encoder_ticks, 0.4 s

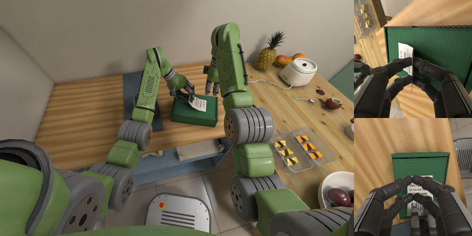R joints -12 31 70 11 121 146 -45, 612 -82 163, 0 0 -100, -100 2 0, 0, tips 18 -7 146, 18 6 146, -18 7 146, -18 -6 146. L joints -4 21 45 52 164 142 54, 593 13 124, -1 -60 -80, 1 80 -60, 0, tips 19 4 145, 18 -7 146, -18 -7 146, -18 5 145. Torso joints 625. Base. Head 8 56. Camera 105 10 660, 55 8 -83, 14 -99 0
1909,2405,2841,2172,3426,3715,1532,0,18,-7,146,18,6,146,-18,7,146,-18,-6,146,2004,2281,2564,2635,3912,3668,2659,0,19,4,145,18,-7,146,-18,-7,146,-18,5,145,625,0,0,2048,2139,2683

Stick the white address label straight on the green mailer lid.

1878,2312,2808,2271,3473,3654,1606,0,18,-5,146,18,2,145,-18,4,144,-18,-2,145,2012,2285,2501,2679,3923,3650,2656,0,19,-4,142,18,10,138,-18,10,137,-18,-5,141,625,0,0,2048,2138,2683
